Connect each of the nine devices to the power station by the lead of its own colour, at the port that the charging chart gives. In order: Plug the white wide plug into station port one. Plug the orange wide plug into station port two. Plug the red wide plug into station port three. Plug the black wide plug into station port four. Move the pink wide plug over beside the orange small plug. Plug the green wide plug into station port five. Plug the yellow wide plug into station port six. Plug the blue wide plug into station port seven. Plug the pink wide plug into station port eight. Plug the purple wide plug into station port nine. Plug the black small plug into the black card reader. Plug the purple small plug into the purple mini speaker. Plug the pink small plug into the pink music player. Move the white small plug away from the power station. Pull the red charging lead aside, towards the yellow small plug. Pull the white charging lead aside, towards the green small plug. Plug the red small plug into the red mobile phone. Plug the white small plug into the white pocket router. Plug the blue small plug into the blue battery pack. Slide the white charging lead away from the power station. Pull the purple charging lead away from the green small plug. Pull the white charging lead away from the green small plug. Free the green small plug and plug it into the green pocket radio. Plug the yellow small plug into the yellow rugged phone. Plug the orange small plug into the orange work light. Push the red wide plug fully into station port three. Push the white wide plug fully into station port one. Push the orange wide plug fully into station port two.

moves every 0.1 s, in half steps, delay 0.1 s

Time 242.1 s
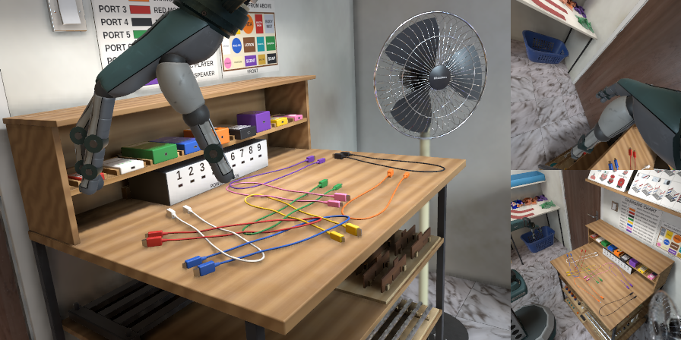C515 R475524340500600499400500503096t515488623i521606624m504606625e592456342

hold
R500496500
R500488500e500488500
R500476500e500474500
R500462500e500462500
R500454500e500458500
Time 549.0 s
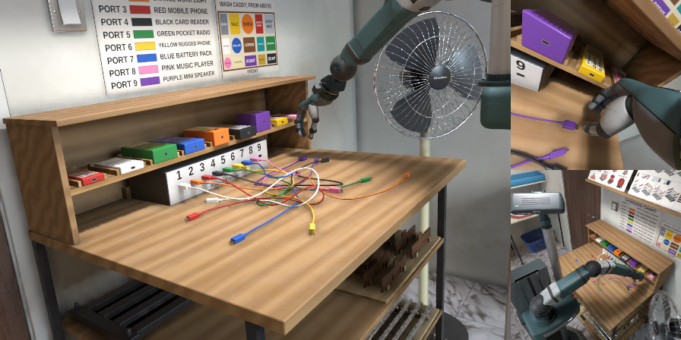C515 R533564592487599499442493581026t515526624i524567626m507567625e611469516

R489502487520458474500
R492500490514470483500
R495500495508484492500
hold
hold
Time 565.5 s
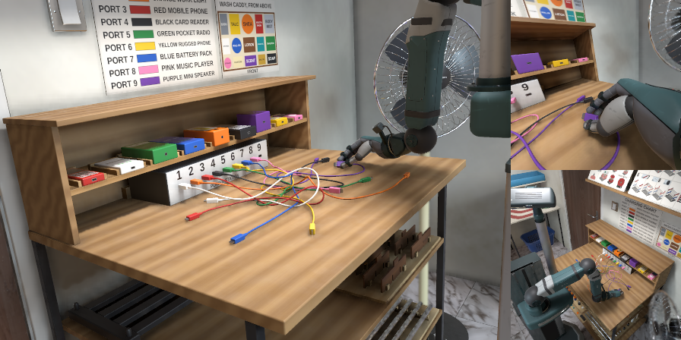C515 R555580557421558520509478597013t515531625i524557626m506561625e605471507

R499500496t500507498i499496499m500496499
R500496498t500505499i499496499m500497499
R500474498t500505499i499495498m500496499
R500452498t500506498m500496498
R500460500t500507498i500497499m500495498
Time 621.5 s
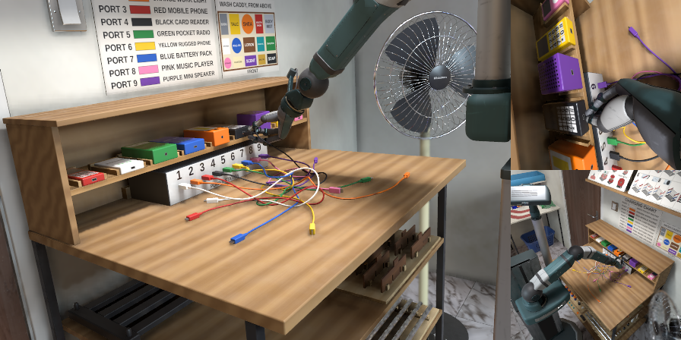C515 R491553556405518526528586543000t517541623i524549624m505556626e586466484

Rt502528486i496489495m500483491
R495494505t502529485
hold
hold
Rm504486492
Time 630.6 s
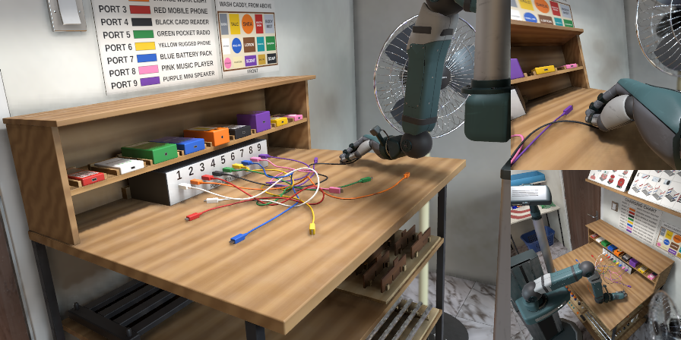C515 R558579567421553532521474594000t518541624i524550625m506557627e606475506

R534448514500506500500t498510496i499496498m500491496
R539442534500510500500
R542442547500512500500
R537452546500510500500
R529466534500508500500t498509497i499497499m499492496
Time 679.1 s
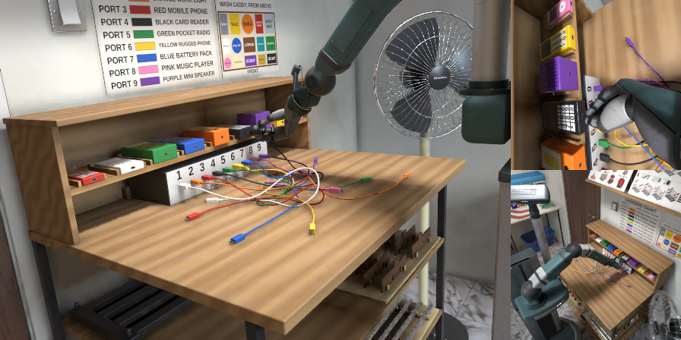C515 R497552552405522523531582549000t517538624i523551624m507556625e587460481

hold
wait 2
R492502506504502507500
R485502511507502512500
R488502509506502510500
hold
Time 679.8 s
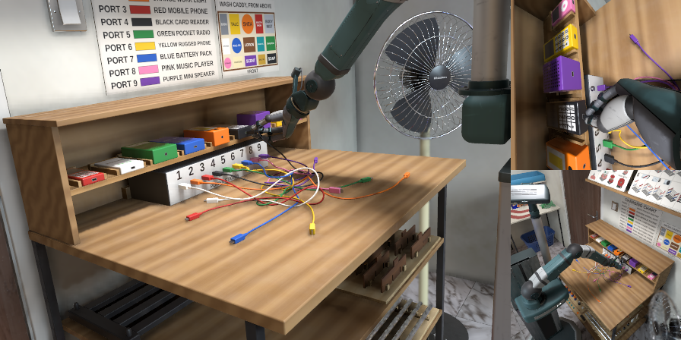C515 R494552554404516525527582551000t517538624i523551624m507555625e586463482

hold
hold
hold
R500502500
R498504501
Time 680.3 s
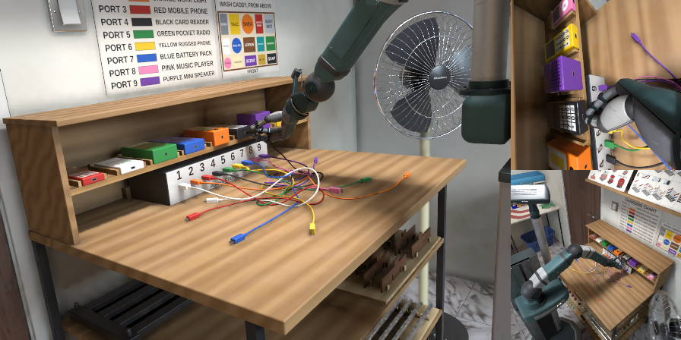C515 R494552554404515525526582551000t517538624i523551624m507555625e586463482

R495504503
R493504503500500500500i500501500
R493504503
R495502505
hold
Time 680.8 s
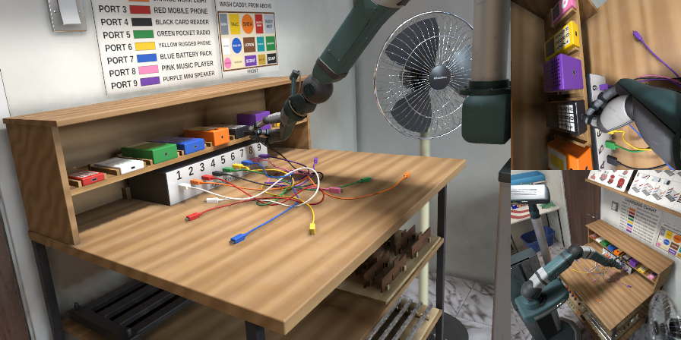C515 R493553555404515525526582551000t517538624i523552624m507556625e586464482

Rt499512496i500499500
R498498501t500514495i499495498m499491496
Rt500515494i499494498m499490495
Rt500516494m499489495
R502500500
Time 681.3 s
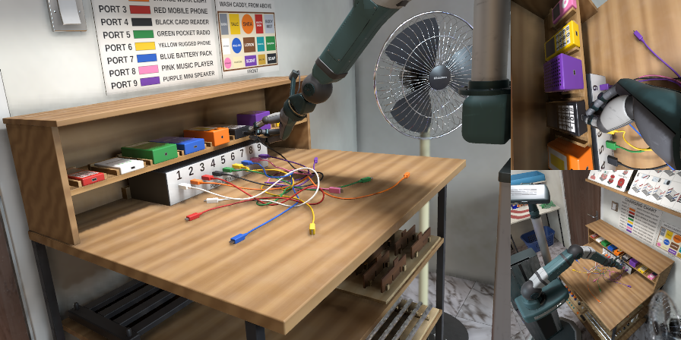C515 R493553555404515525526582551000t517539624i523550624m506556625e586465482

R505500497
R504498499t500513495i499498499m499491495
R504496501t500511496i499500499m499492496
R501498504
R499500504t499511496i499498499
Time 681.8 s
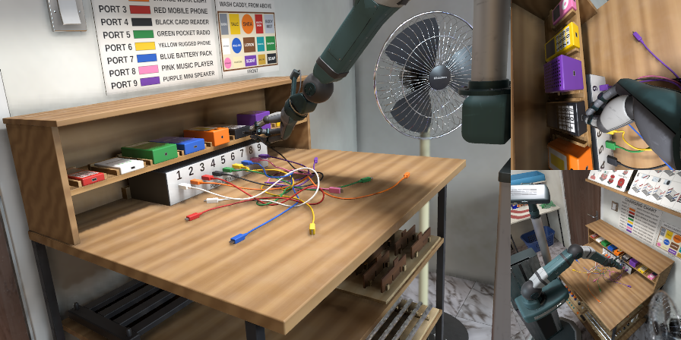C515 R494553555404515525526582551000t517539624i523551624m506555625e586464482

R497500503
R495500503
hold
Rt499513495
Rt499514495i499496499m500491496
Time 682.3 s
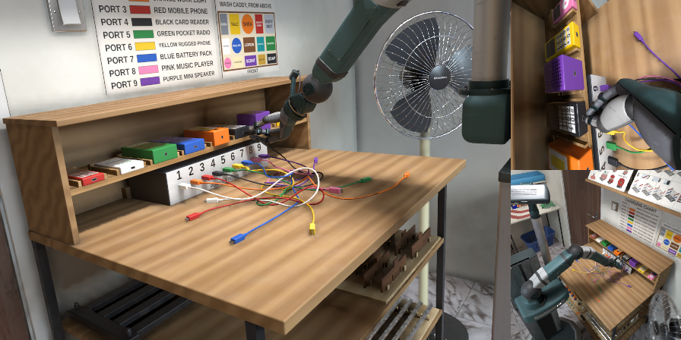C515 R493553555404515525526582551000t517539624i523551624m506555625e586465482

Rt499516494i499495498m500490495
Rt500520492i499494497m500488494
R495498505t502529486i498490495m499484491
R494496507t502530485m498483490
R492496508i497490496
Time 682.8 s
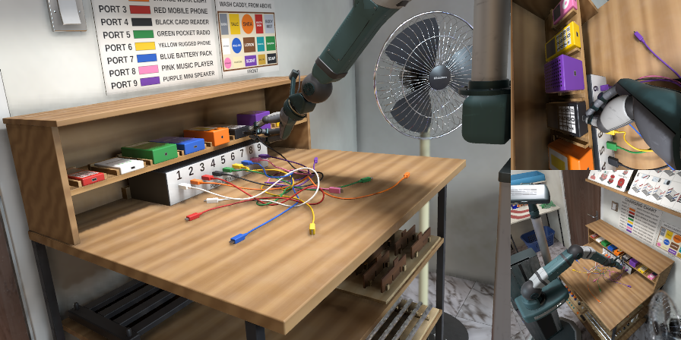C515 R493552556404515525526582551000t517541623i524549623m504555624e586465482

R489500510i496490495m501484491
R485500511m499485492
R483498512
Rt503529485i499488494m499484492
R490500506
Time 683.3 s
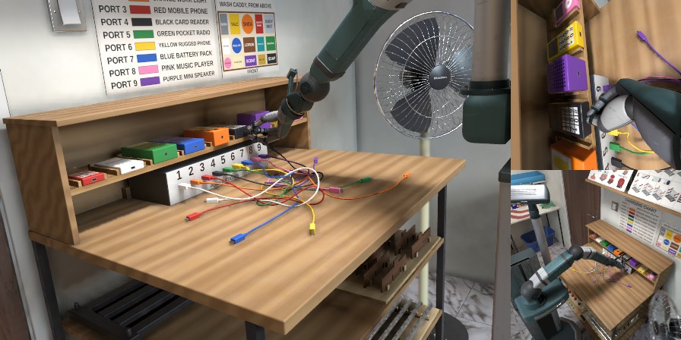C515 R492552557404515525526582551000t515541623i521550624m503555624e585466483

hold
hold
R499496504t501528486i497490496
R505498497t501526487i497492496m496485493
R505500497t500525488m496486493
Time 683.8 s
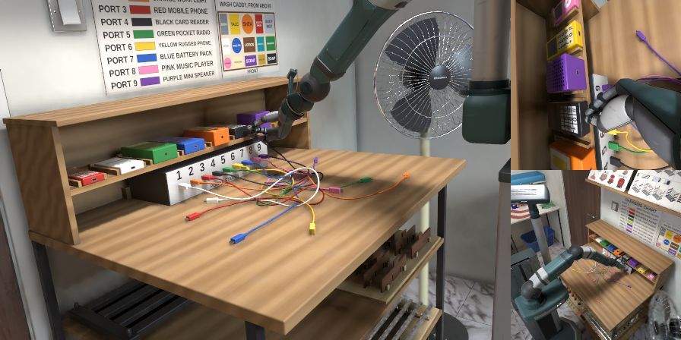C515 R492553556404516525526582551000t518540623i525548624m508556625e586465482

Rt500521491i496494497m497487494
Rt499515495i498496499m501491496
R502500499t500514495
hold
Rt499514494
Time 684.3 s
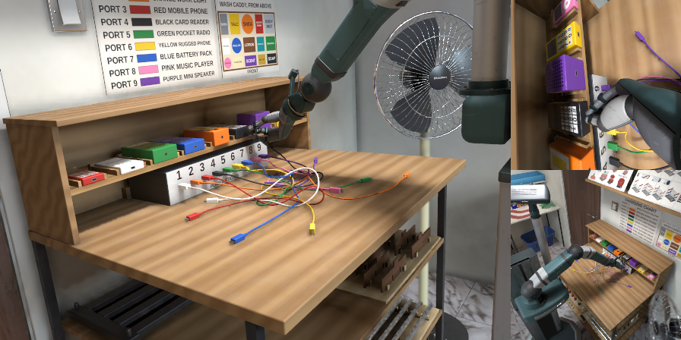C515 R493552556404515525526582551000t518540624i523549624m507556626e586465482

R498500501
R495500505
R493498504t499509497i499498499m499494498
R498498501t500502500i500499500m500499500
R500498500t500498500i500503500m500502500
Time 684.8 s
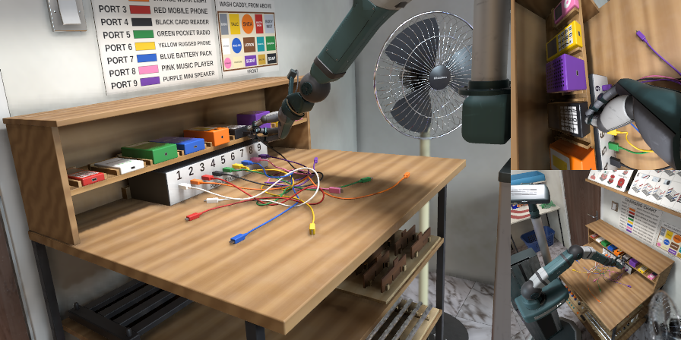C515 R492553556404515525526582551000t517539624i523549624m506556626e586466483

Rt500496500i500505500m500504500
Rt499491499i500513500m500510499
Rt498489500i501513501m500509499
Rt498494500m500505499
hold
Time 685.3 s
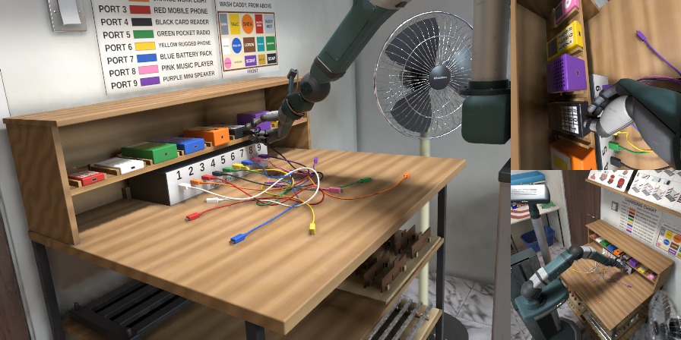C515 R492552556404515525526582551021t516528624i524563625m507566625e586466483

R504500499m500498500
R511498496
R522496493500502500500
R533492489
R542484489500502500500
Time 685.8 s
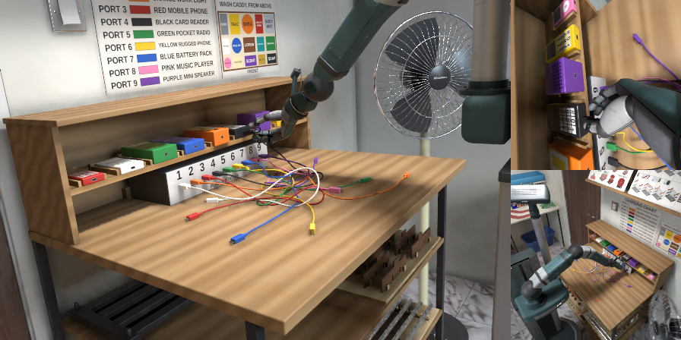C515 R496552555405515526527582551020t515529624i524564625m506564625e587462482

R545474490500504500500
R545470492
R536472494500504500500
R523480497
R510490500
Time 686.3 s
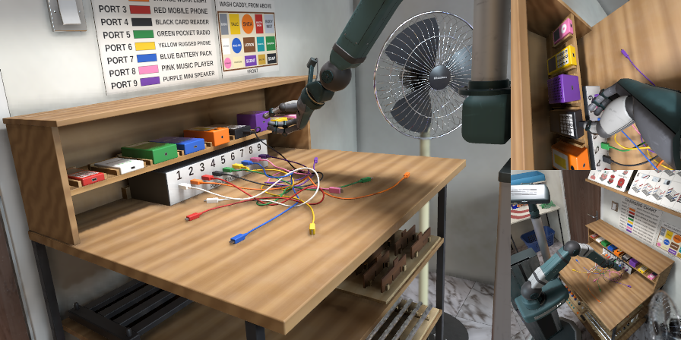C515 R506545554405515528528582550020t515529624i524564625m506564625e592452480

hold
R500500500
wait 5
B502500500
B509500500
B521500500
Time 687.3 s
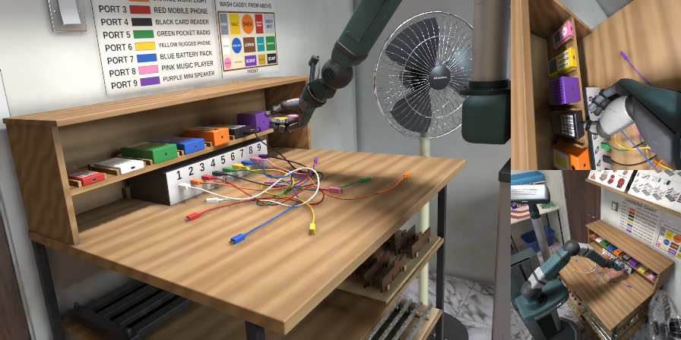C515 R507545554405515528528582550020t515529624i524564625m506564625e594452481

B535500500
B546500501
B555500501
B561500501
B565500500
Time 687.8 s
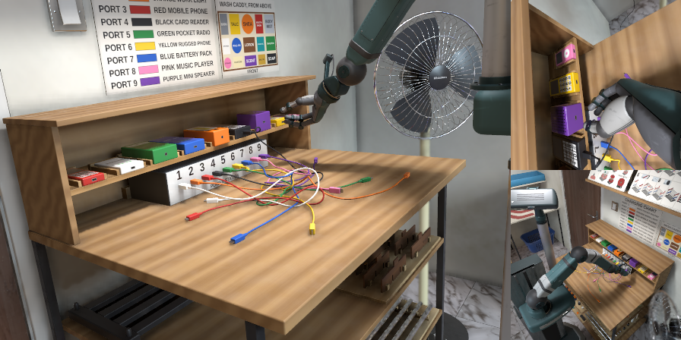C515 R520545571405515528528582550020t515529624i524564625m506564625e604452495

B567500500
B566500500
B561500501
B554500500
B544500500
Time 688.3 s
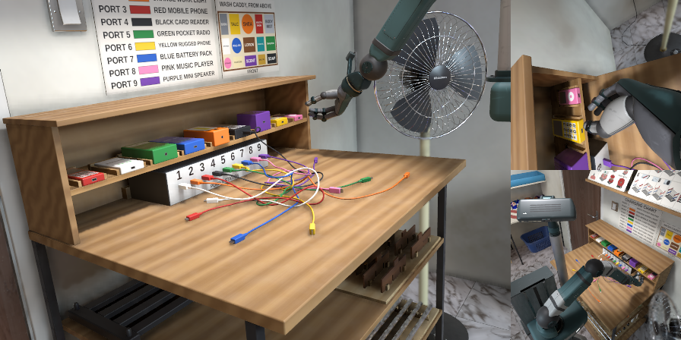C515 R540545598405515528528582550020t515529624i524564625m506564625e625452522

B534500500
B521500500
hold
hold
R499500496502498499500t500498500i500502500m500502500 B500500500
